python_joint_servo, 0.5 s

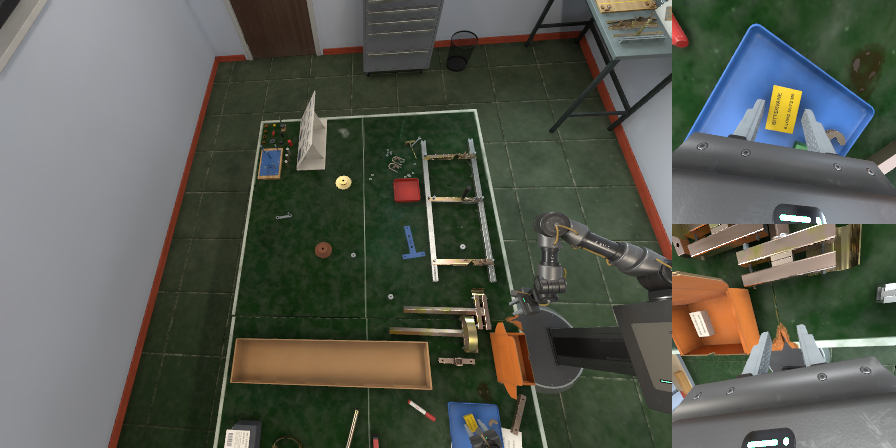R joints 92 38 -117 131 -54 -26 -6, 420 -186 123, 21 23 -95, 3 -97 -23, 36. L joints 83 28 -126 53 -34 30 -121, 664 307 38, 12 -36 -93, -95 -32 0, 53. Torso joints 756. Base. Camera 1119 -72 1584, 9 -37 -93, -99 0 -10
right.servo_j([1.612, 0.663, -2.034, 2.283, -0.947, -0.454, -0.105])
right.gripper.move(0.036)
left.servo_j([1.451, 0.497, -2.193, 0.929, -0.598, 0.521, -2.118])
left.gripper.move(0.053)
torso.move(0.756)
base.move(0.000, 0.000, 0.000)

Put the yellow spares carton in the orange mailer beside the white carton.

left.servo_j([1.414, 0.474, -2.200, 0.871, -0.577, 0.542, -2.126])
left.gripper.move(0.045)
